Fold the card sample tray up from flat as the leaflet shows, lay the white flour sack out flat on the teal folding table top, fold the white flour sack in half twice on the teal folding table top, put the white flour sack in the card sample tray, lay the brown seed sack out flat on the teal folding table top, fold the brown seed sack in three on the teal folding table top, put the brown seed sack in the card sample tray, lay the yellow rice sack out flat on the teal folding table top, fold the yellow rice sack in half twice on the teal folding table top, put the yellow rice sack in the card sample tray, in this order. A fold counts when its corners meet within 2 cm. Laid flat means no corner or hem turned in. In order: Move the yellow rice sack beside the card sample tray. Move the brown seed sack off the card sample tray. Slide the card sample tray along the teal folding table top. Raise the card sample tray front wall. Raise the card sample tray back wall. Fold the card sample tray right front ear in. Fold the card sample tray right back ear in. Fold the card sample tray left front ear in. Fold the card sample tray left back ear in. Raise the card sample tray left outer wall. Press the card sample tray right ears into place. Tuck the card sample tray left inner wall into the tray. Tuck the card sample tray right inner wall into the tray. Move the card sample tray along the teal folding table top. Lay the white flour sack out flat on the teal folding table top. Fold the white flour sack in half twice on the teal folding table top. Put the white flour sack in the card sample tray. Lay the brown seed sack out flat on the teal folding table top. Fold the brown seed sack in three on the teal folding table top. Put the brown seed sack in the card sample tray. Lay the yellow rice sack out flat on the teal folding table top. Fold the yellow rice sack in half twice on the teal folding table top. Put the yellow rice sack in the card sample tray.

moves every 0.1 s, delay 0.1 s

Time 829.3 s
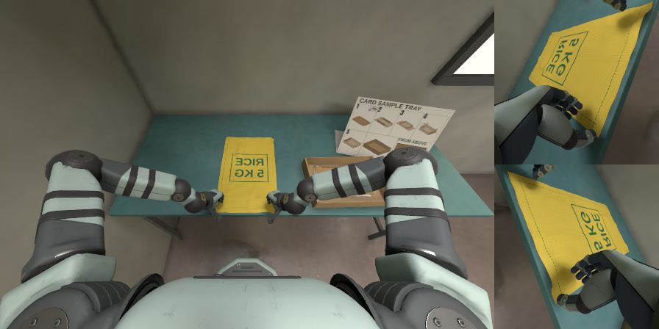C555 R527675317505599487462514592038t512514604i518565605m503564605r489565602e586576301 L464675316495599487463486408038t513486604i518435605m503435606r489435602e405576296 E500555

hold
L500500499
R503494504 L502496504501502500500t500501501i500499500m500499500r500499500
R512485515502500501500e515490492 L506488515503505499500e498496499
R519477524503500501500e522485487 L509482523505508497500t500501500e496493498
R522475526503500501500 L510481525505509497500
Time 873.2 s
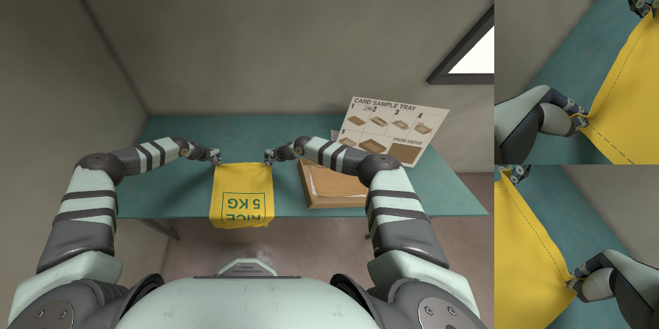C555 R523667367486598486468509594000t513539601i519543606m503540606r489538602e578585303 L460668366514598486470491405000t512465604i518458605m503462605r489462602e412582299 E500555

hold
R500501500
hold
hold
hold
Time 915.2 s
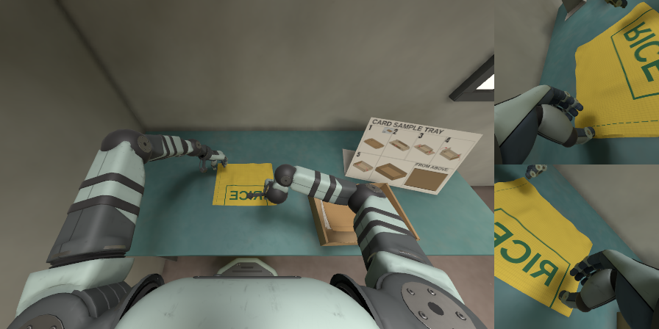C555 R519671328493599491518511598029t513519604i517560605m504561606r490561602e579607294 L463671365494600494416491447031t513482605i517439605m503439605r490439603e431570306 E500555

R488517490496511497500e459476521 L514516508500508504500
R491519492497508498500e470492509 L510519506500506503500
R494520494498504499500e481500503 L506520503
R498519497e490500501 L502518499
R504513499500496500500e502494502 L498512490500496500500
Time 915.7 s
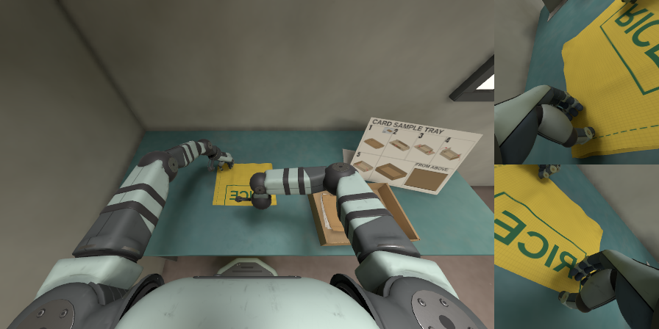C555 R513681325495599487533514593030t513518604i517560605m504561606r490561602e560597305 L468681369488599494411486457031t513482604i517439605m503439605r490439603e441588306 E500555

R510504499500490500500e514488502 L495504480500490500500
R514501499500486500500m500501500e525488500 L491503472500486501500m500500501
R514501501500484500500e528491497 L490503470499484501500
R514501502499483500500i500502501 L491503468499483501500i501499500e494476502
R514501502499484500500m499502501 L492503467499483501500e497479501
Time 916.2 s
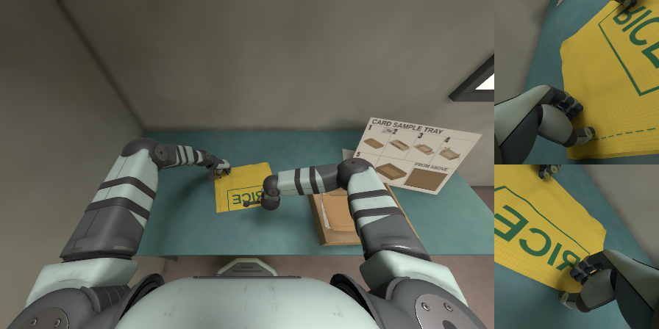C555 R518683326499599487512513598028t513518604i517559605m504559605r490561602e567592305 L465683359490599492422487439030t513482604i517440605m503440605r490439603e437578308 E500555

R513501503500484500500 L493503466499483501500e498482500
R511501503500484500500i500504501 L494503467498484501500e498485499
R510501504499483500500m500502501 L495502467498484500500e497489499
R509502505499483500500 L496503467499484500500i500500501
R508502505500484500500i501504500 L498503467499484501500m500499501
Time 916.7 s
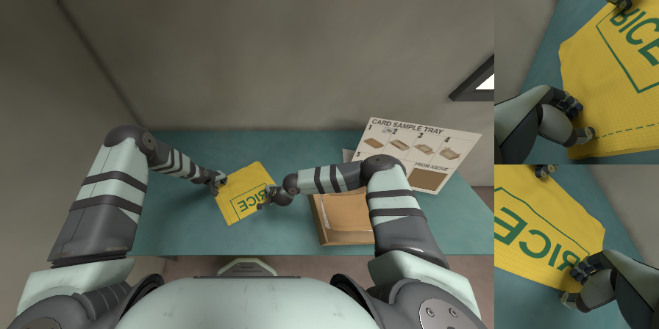C555 R524682329503599487481514597029t513518604i517559605m503560605r490561602e579585303 L463682343493599490444487418030t513482604i518439605m503440605r490439603e435567308 E500555

R507502505500484500500 L499502466498483501500
R505502506499484500500m500502500 L500503466498483500500
R504502506499484500500 L502503467499484500500
R503502506500484500500 L503503467499484501500
R502502507500484500500i500504501m500503501 L504503466498484501500
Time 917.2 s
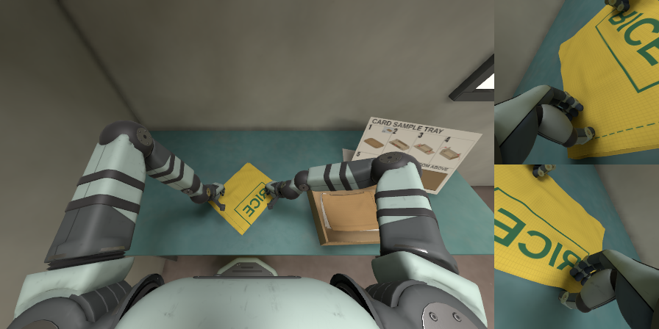C555 R527682333506599488453514587029t513518604i518560605m503560605r490561602e583581302 L464682327497599488471488405030t513482604i518439606m503439605r490439603e435565308 E500555

R500502506500484500500 L505503466498484500500
R499502506500484499500 L507504466498484500500
R497502506499483499500 L508504467498484500500
R496502506499483500500 L509504468498484501500
R495502505500483500500i500505501 L510504468498484501500i501499500
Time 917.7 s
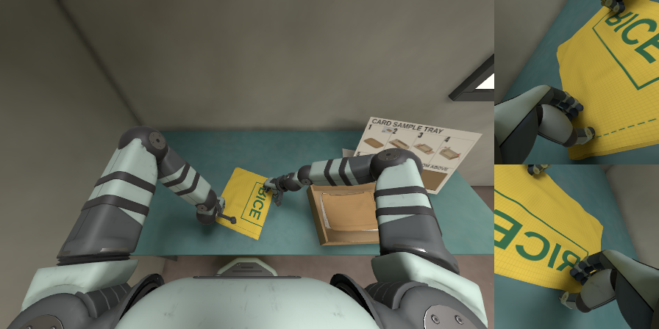C555 R526682337510599491429514569030t513518604i518560605m504561605r490561602e582579303 L468682312501599487501487401030t513482604i518440606m503440605r490439603e440569309 E500555

R493502504500483500500 L512504468498484500500
R492502504499483500500 L513504468498483500500
R491503504499483499500 L514504469498483500500
R493496502500487499500m499501501 L511497475498486500500e533509492
R497483498500493499500e503490500 L504484486m500498501e520486497
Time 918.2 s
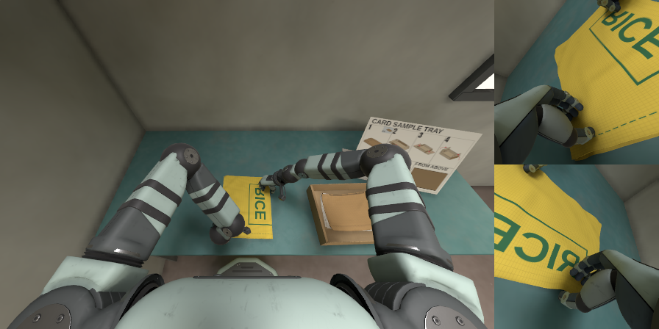C555 R522682340512599494411514544030t513518604i518561606m503562605r490561602e576578305 L476682297504599487531487406031t513482604i518439605m503440605r490439603e457581307 E500555

R505472491501502501500i500501500m500499500 L492473499501503500500i500501500m500499500e506469501
R516469479503513503500i500497499 L479469508505515500500i499501500m500500499e494461503
R520473473504519504500i500496499 L473473510507521500500
R519479474504517504500m500499499 L474479510506519500500m500501500
R516482478503514504500 L477483510504516499500e452473504
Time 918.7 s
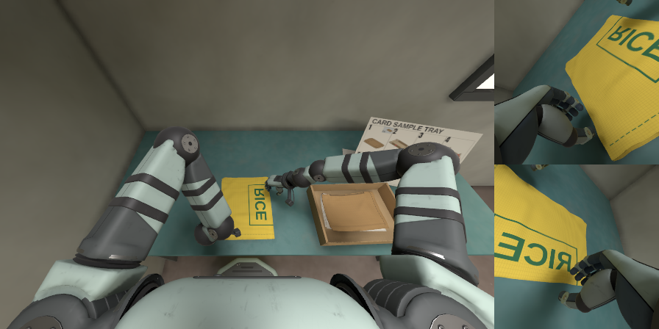C555 R529669332507600497419508559030t513518604i518561605m503561606r490561602e589570299 L468669299502600493513493401031t513482604i518439606m503439605r490439603e459568307 E500555

R514485481503513503500 L479486509504514499500e447469499
R512487484502511502500 L482487507504512500500e445470494
R510489486502509502500 L486489505503510500500e445476490
R510490487502508502500 L489490504503509500500e446485487
R510490487502508502500 L489489505503509500500e450489485
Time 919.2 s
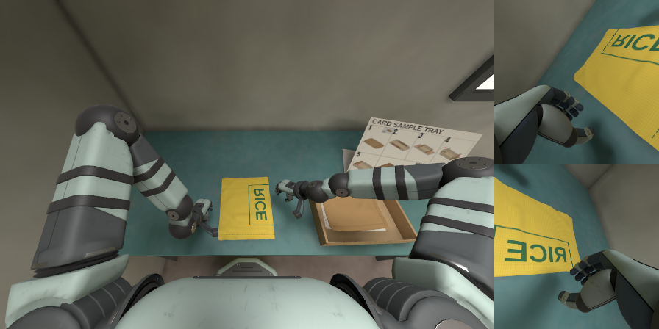C555 R536662323502600501434500575030t513518604i518561605m503561605r490561602e604568288 L458663304502600499490499401030t513482604i518439606m503439605r490439603e433554305 E500555

R509491487502508502500 L489489506503510500500e457493484
R511489486502509502500 L486488508503512499500e459495481
R516485481503513503500 L480485511505515499500e455491476
R520481476504516504500 L476480513507518499500
R514485481503512503500 L483485508505514499500
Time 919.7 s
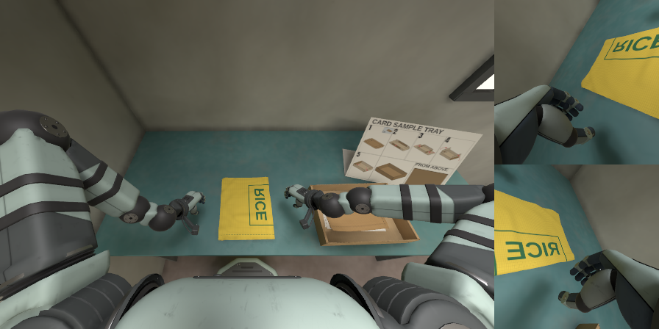C555 R544655314497600506450494586030t513518604i518561605m503561605r490561602e614568275 L449656308502600505468505406030t513482604i518439606m503439605r490439603e408549294 E500555

R506494490 L493494502502507500500
hold
L500501502500500500500
hold
hold
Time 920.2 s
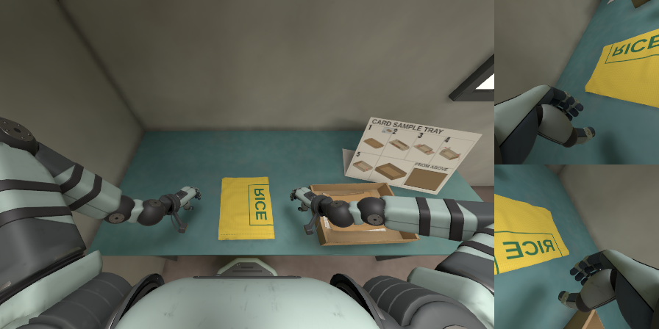C555 R546653311496600508457491590030t513518604i518561605m503561605r490561602e619570266 L446653310504600508459508409030t513482604i518439606m503439605r490439603e401546288 E500555

hold
hold
R500499499 L499500499
hold
hold
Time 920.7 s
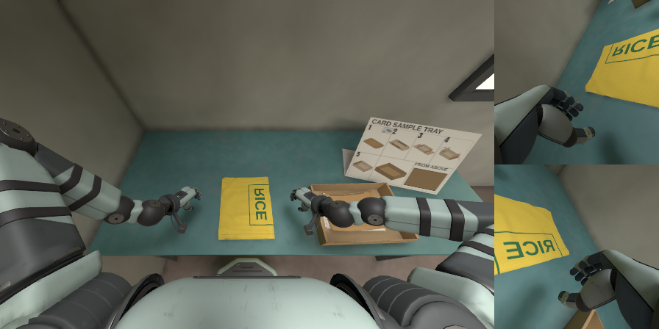C555 R546653311496600508457491590030t513518604i518561605m503561605r490561602e619570267 L446653310504600508459509409030t513482604i518439606m503439605r490439603e401546288 E500555

hold
hold
Le496502497
L500500499e484507489
Le474512481
Le471515477
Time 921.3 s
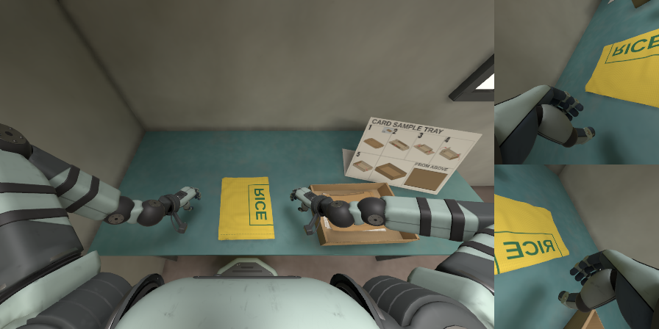C555 R546653311496600508457491590030t513518604i518561605m503561605r490561602e619570267 L446653310504600508459509409030t513482604i518439606m503439605r490439603e397548286 E500555

Le473517476
L500499499e476520476
Le478521477
Le482521479
Le485522480
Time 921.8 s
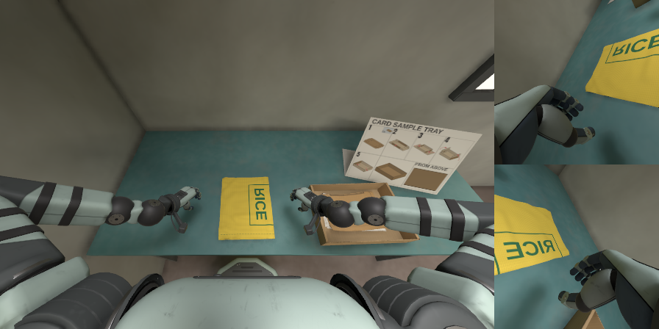C555 R546653311496600508457491590030t513518604i518561605m503561605r490561602e619570267 L446653311504600508459508409030t513482604i518439606m503439605r490439603e383558272 E500555

Le487522481
L500499499501501500500e490521483
Le493517488
L500499499500500500500
hold
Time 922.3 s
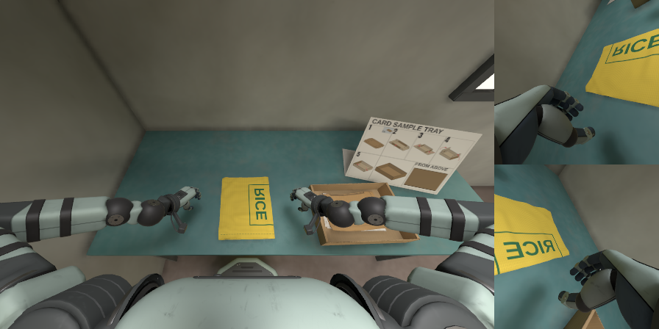C555 R546653312496600508457491590030t513518604i518561605m503561605r490561602e619570267 L446653311503600508458509410030t513482604i518439606m503439605r490439603e376569262 E500555

hold
L501500499
hold
B498500500
B489501500
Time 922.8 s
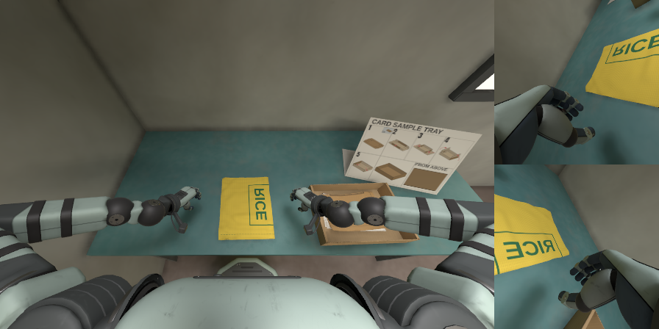C555 R546653311496600508457491590030t513518604i518561605m503561605r490561602e619570267 L446653311503600508459509409030t513482604i518439606m503439605r490439603e376569262 E500555

B475501499
B461502499
B451502499
B445503499
B444503498
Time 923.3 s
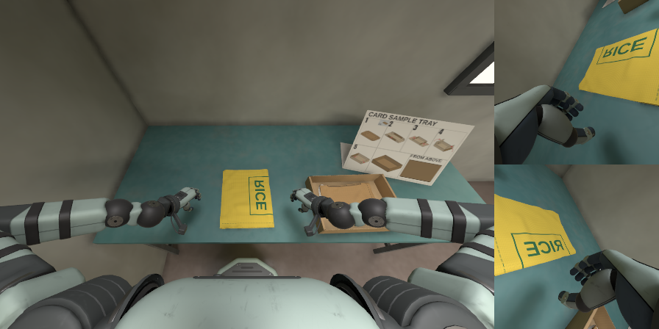C555 R546653310496600508457491590030t513518604i518561605m503561605r490561602e619570265 L446653309503600508459509409030t513482604i518439606m503439605r490439603e376569260 E500555

B450502498
B460502499
B473501500
B488501500
R500501503
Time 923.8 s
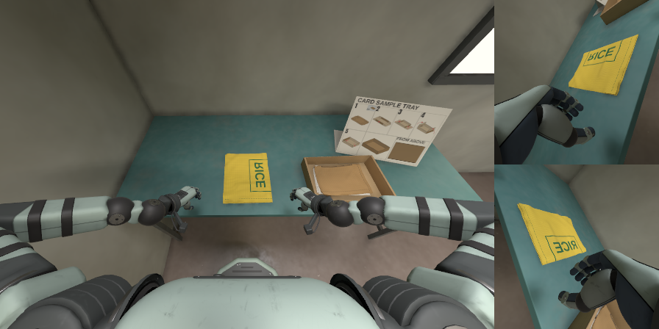C555 R546653313496600508457491590030t513518604i518561605m503561605r490561602e619570269 L446653312503600508459509409030t513482604i518439606m503439605r490439603e377569265 E500555

hold
hold
hold
hold
hold
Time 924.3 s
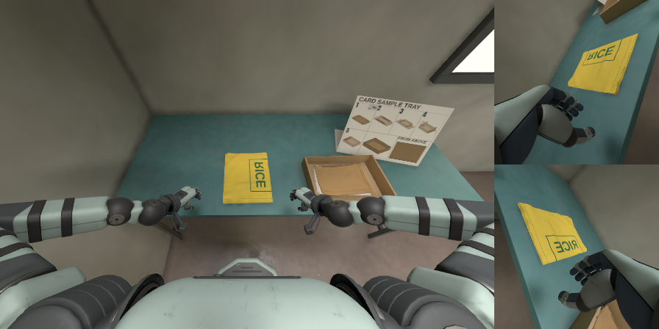C555 R546653311496600508457491590030t513518604i518561605m503561605r490561602e619570266 L446654310503600508459508409030t513482604i518439606m503439605r490439603e376569261 E500555

hold
hold
hold
R489510508497501499500t500497500i500502500m500502500r500503500 L512510507497499501500t500501500i500499500m500499500r500499500
R478520515495501497500t500496500i500504500m500504500r500504500 L525520514495499502500t500504500i500496500m500496500r500496500
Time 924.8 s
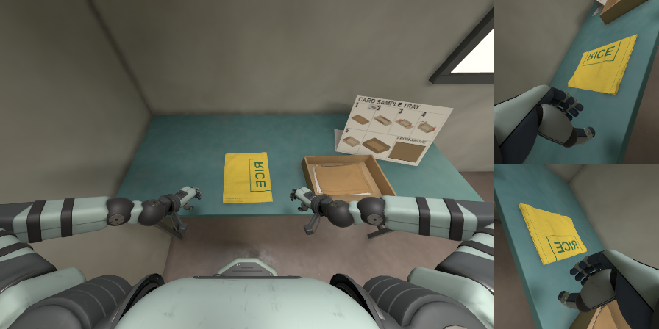C555 R546653312496600508457491590030t513518604i518561605m503561605r490561602e619570267 L446654311503600508459509409030t513482604i518439606m503439605r490439603e376569262 E500555

R474526521493501497500 L531525521493499503500
R474526522493502497500 L531525521493498503500
R474523520494502497500 L531523518494498503500
R473522517494501497500e458510533 L530522515494498502500e546511535
R473522517494501497500 L530522516494498502500e544514528
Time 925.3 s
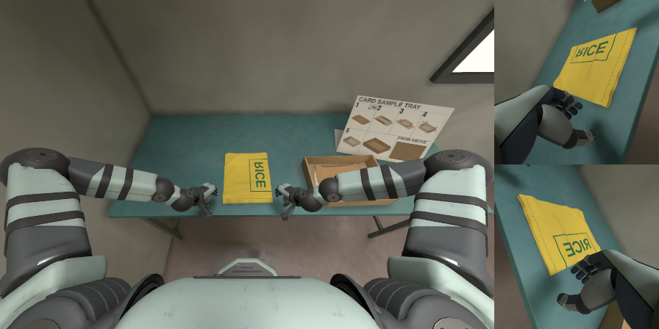C555 R533666321501600496459504591037t513514604i518565605m503565605r490565602e596569294 L461666320498600496461496408038t512486604i518436606m503436605r490435603e400568292 E500555

R475523517494501497500 L528523516494498503500e541517523
R482522514496501498500 L521522512496499502500
R490520508498501499500 L512520507
R496518502 L505518502500500500500
R499517496 L501517497
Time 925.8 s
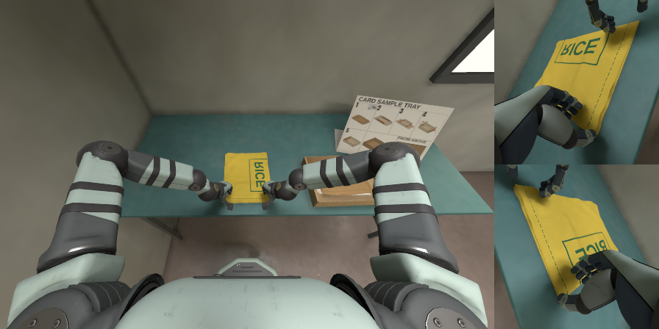C555 R522678329505599487462514591037t513514604i518565605m503565605r490565602e578576304 L473679327495599487464486408038t512486604i518435606m503435605r490435603e417576302 E500555

R501510484502500501500 L499510485502500499500
R501503471504500502500 L498504473504500499500
R502502464505500502500 L497503466504500499500
R503502467506500502500e513512492 L497503467505500498500e489512494
R501503478508500503500e515517490 L498504478508500497500e487517491
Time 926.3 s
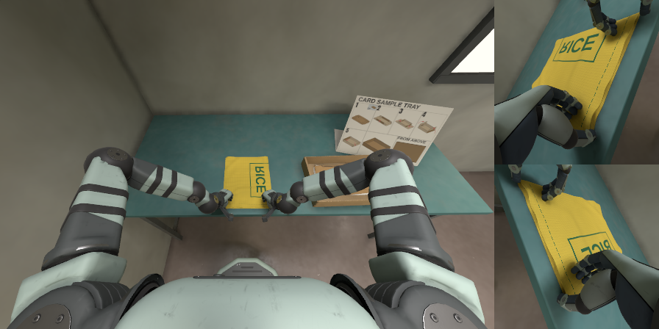C555 R522683320503600492461509592038t513514604i518565605m503565605r490565602e580581303 L473683320497600492464492407038t512486604i517435605m503435605r490435603e417581302 E500555

R501503489511500504500e510517492 L498505489511500496500e493517493
R501504494513501504500 L498506494513499496500e503516498
R502504496513501504500m501500501e490519500 L498506494513499496500
R502504497513501504500i500499501e487524499 L497506495512500497500
R502504498513501504500e485530497 L497506496512500497500
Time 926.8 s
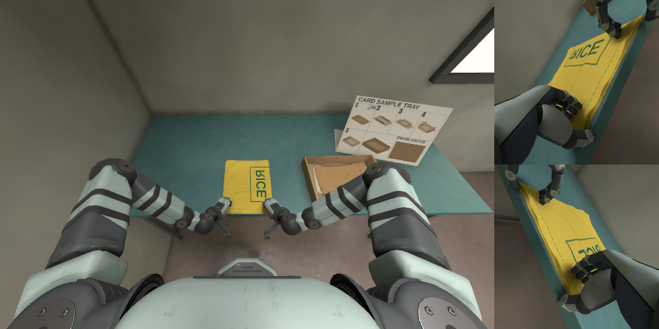C555 R522684315496599513462487591038t513514604i518565605m503565605r490565602e582590301 L474685315504599514465514407039t513486604i517435606m503434605r490435603e417589301 E500555

R502505497513500504500e486536492 L498506495512499497500i501501499e533534499
R502505497513500504500e491541485 L500507494512500496500t500499500e502548480
R501505496514501504500e502544474 L500507494513500495500e463559457
R499505496514501504500m499500500e516545462 L495506496514499496500i500501500m501503501e454555445
R501504497511501503500i500499499e517531467 L493504498511499499500e471534460
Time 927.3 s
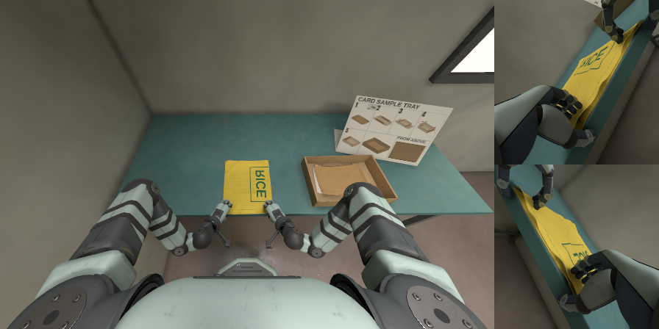C555 R522686314488592536464462585038t513514604i518565606m504565606r490565602e577609294 L474687313512592537467538414040t513486604i518435605m503433605r490435603e420610293 E500555

Re509512484 L495503500m500505500
R502501501m500499500 L498502501501500500500i499502500
Rm500499500 Lm499505499
Li499501501m499505500
Rm500499500 Lm500505500
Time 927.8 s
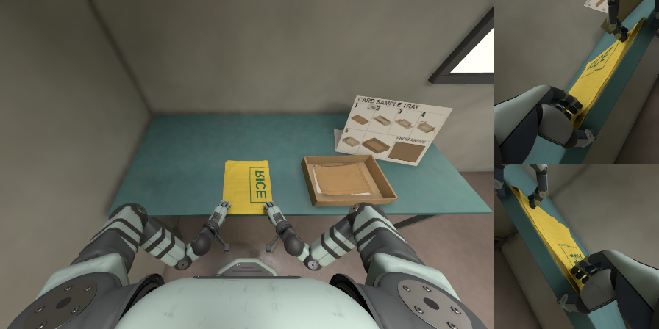C555 R522687315486588545466453581038t513514604i518564605m503565605r490565602e582618286 L473687314513588546468547418039t513487605i518436605m504434605r490435603e414618283 E500555

hold
R500501499502500500500t500502501i500497500m500497500r500497500e503505494 L499502499501499500500t499500500i500503500m500502500r500503500e497506493
R499501497506501501500t500504500i500495500m500495500r500495500e507517478 L500503497506499499500t499500500i500506500m500501500r500505500e492517477
R499501496510502502500t500504500m500495500r500495500e509525466 L500503495509498499500t500499500i500506500r500506500e491525465
R499501495512502502500t500505500i500495500m500495500r500495500e507525462 L499503494511498499500t500499500i500502499m500501499r500505500e494525462
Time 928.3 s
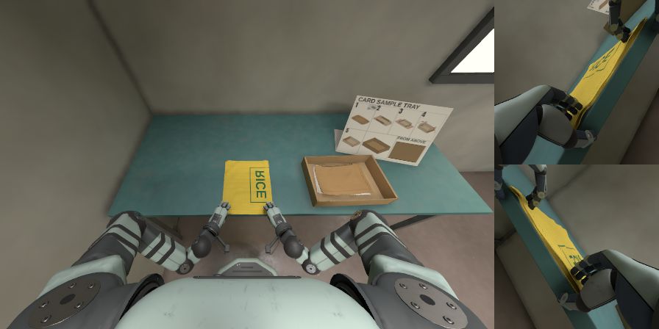C555 R522687314486585551467448579033t513517604i518562605m503563606r490561602e584621281 L474687313513585551470553421039t512487605i517437606m503435606r490439603e412622278 E500555

R500501495512502502500i500495500m500494500e502523463 L499502495512498498500t501491499i500507499m500504499r500504500e498522463
R500501496512502503500t500504500e499520466 L499502495512498498500t501490499i500508499m500504499e502520465
R500501496512502503500t500506499i500496499m500497499r500496500e495518468 L499502496512498498500t500499500i500501500m500501500e505518468
R500501496512502502500t500499500i500499500r500499500e492517470 L500502496512498498500i500501499m500502500e508516470
R500501496510502502500t500501500i500498500m500498500r500499500e492513475 L500501496510498499500m500504500e508513475
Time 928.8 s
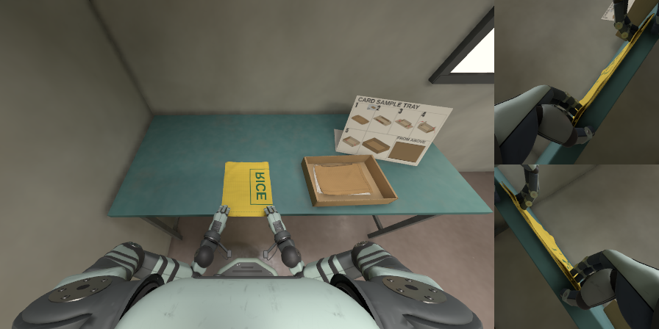C555 R522687312484571568472430566021t513523604i518557605m503557605r490556602e585633263 L474688312514571569475570433031t513482604i517439606m503438605r490443603e412634260 E500555

Rt501511497i500493498m500496499r500497500 Lt500502500i500501500
Rt500499500i500499500m500500501r500501500 L499500499t500492499i500503500m500501500r500501500
Rt499498501m500501500 Lt502475493i500513497m500505498
Rt499494502 Lt500498500i500501500m500502500r500499500
Rt500498501m500502500 Lt500497500i500502500m500501500r500500499
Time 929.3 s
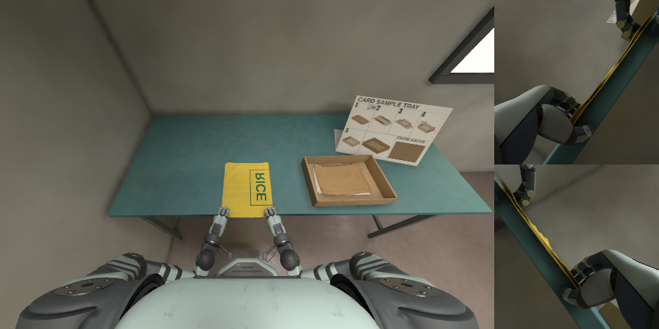C555 R522687312484566573474426562020t513523604i518556605m503556605r490556602e583636256 L474688311514567573476574437022t513477603i518442605m503443604r490444603e415637254 E500555

Rm500501500 Lt500497500i500503500m500501501r500503500
Rt500504500i500498500m500498500r500497500 Lt500495499m500501500r500504500
R500499499501500500500t500507500i500495500m500495500r500494500 L500500500501500500500i500504499m500502500
R500497498i500495500m500495500e500502494 L500499499t500494499r500502500e500501494
R499497498501501500500t500502500i500494500m500495500r500494500e501502491 L500498499501500499500i500504499e499501492
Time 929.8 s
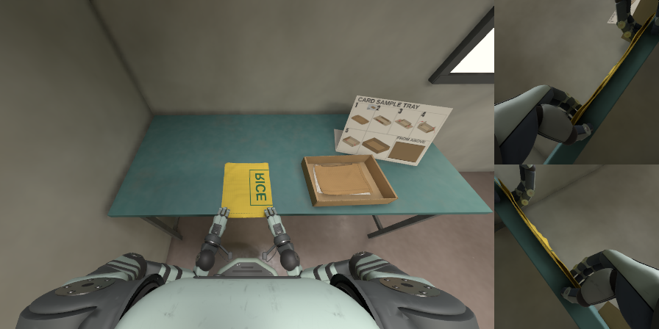C555 R522687312484566573474425561016t513526605i518555606m503554605r490553603e583636256 L474688311514566574476575438021t514477604i518443605m503444605r490447602e415637253 E500555

R499497498i500494500m500495500r500494500e501502492 L500497498e499501494
R499497497501500501500i500493500m500495500r500494500e501501494 L501497498502500500500i500503500m500501500r500502500e499501494
R500498497502500501500i500493500m500495500r500494500e501501494 L501497498i500503500m500501500e500501494
R500497498t500499499i500492499m500495500r500494499e501501494 L501497498501500499500t499496499e499501494
R499497498501500500500i500492498m500494500r500494499e501501495 L500497498501500499500m500502500r500501500e499501494
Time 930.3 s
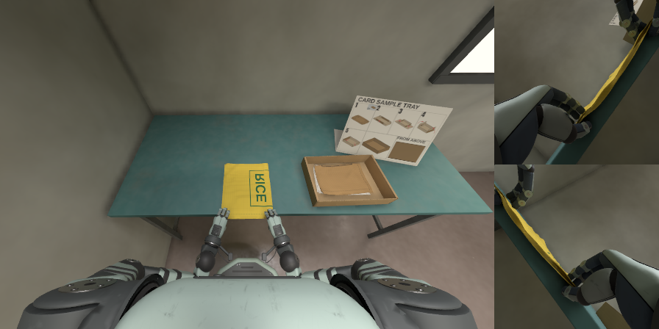C555 R522686311484564575475424560007t513527605i518547607m503546606r489544603e583637252 L474687310514564575476576439014t514473603i518447605m503446605r490449602e414638249 E500555

R500498497i500492498m500494500r500495500e502500495 L500497498i500501500r500501500e499501495
R500498497m500494499e502500495 L500497498t500497500i500501500r500501500e498500495
R500497498t501511497i499494498m500497498e502500494 L500497498i500502500m500501500r500502500e498500495
R500497498t503529489i497485493m501493495e502500495 L500497498t500498500m500501500e498500495
Rt506541477i496477487m502489493e501500497 Lt500497499i500502499m500502499r500502500
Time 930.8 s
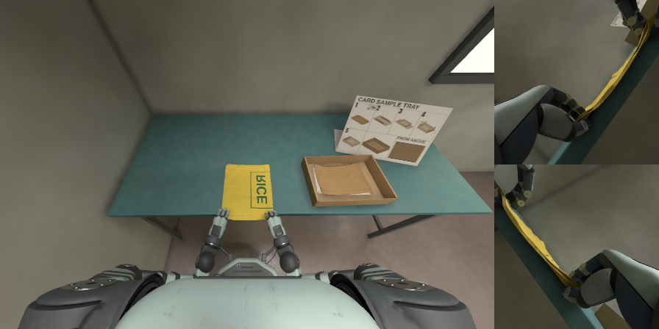C555 R521684310484564575475424559002t513526604i518541605m503540605r489538603e584637249 L474685309514564576477577440008t513469603i518450605m503448605r490451602e413638247 E500555

Rt506542474i496475484m502487492 Li500502500m500502500r500502500
Rt506542474i496474484m502486492 Lt500497500i500502500m500502500
R500500499t507542473m502485491 Lt500497500i500502500
Ri496472483 Lt500499500i500501500m500501500r500501500
Rm502484491 Lt500498500i500501500m500502500r500502500
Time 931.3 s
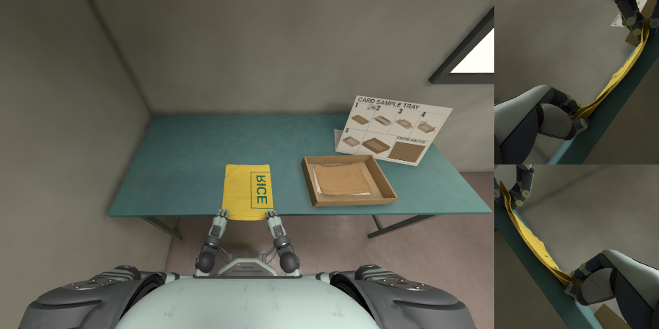C555 R521684310484564575475423559000t513529604i518542606m503542606r489538602e584637249 L474685309514564576477577440003t513467603i518452604m503450605r490453602e413638246 E500555

Li500502500
R501501500t506542472m502483490e500500496
Ri495472482e500501495 Lt500497499i500503499m500502499r500502500e500501495
hold
hold
hold
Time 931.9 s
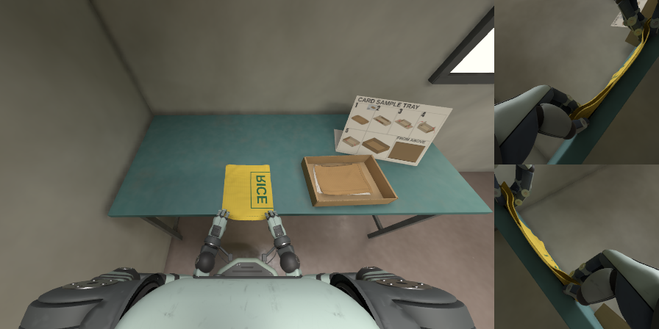C555 R522684310484564575475423559000t513529604i518542606m503541606r489538602e585637247 L474685309514564576477577440002t513466603i518453605m503452604r490456603e413638245 E500555

L500500499
R500500499
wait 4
Lt500496499
Lt500495499i500503499m500502500
Lt500497499
hold
L500500500t500497499
Lt500496498
Lt500496499
